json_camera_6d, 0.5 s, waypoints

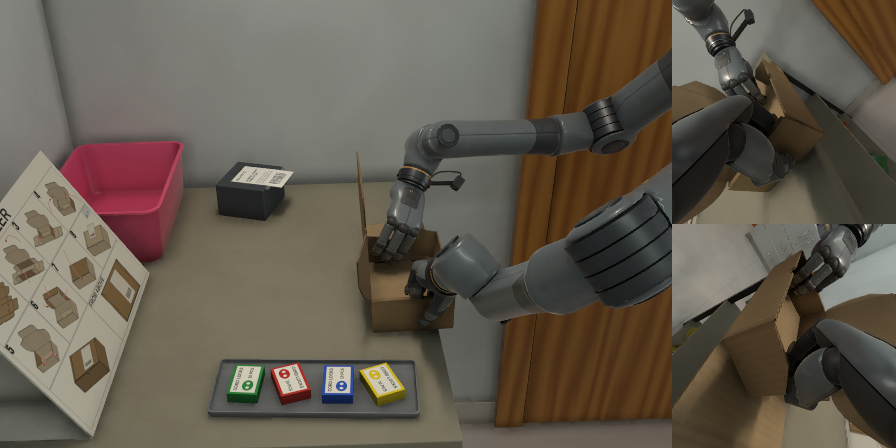R 103 59 1448, -41 81 42, -7 43 -90, 0, tips 15 39 121, 24 52 124, 6 52 123, -13 56 119. L 146 152 1269, -26 79 56, 1 58 -81, 3, tips 17 -38 122, 24 -57 123, 6 -57 124, -14 -43 56. Base. Camera 1577, -3 -87 -50
{"right": {"position": [0.103, 0.059, 1.448], "rotation": [0.911, 0.396, 0.116, -0.074, 0.433, -0.898], "gripper": 0.000, "thumb": [0.015, 0.039, 0.121], "index": [0.024, 0.052, 0.124], "middle": [0.006, 0.052, 0.123], "ring": [-0.013, 0.056, 0.119]}, "left": {"position": [0.146, 0.152, 1.269], "rotation": [0.966, 0.207, 0.156, 0.008, 0.580, -0.815], "gripper": 0.003, "thumb": [0.017, -0.038, 0.122], "index": [0.024, -0.057, 0.123], "middle": [0.006, -0.057, 0.124], "ring": [-0.014, -0.043, 0.056]}, "base": [0.000, 0.000, 0.000]}

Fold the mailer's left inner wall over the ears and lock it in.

{"right": {"position": [0.126, 0.089, 1.399], "rotation": [0.902, 0.428, 0.063, -0.141, 0.429, -0.892], "gripper": 0.000, "thumb": [0.022, 0.072, 0.103], "index": [0.022, 0.031, 0.113], "middle": [0.006, 0.044, 0.118], "ring": [-0.014, 0.056, 0.119]}, "left": {"position": [0.156, 0.182, 1.218], "rotation": [0.967, 0.236, 0.094, -0.062, 0.579, -0.813], "gripper": 0.001, "thumb": [0.022, -0.071, 0.103], "index": [0.023, -0.039, 0.116], "middle": [0.006, -0.039, 0.113], "ring": [-0.014, -0.043, 0.057]}, "base": [0.000, 0.000, 0.001]}
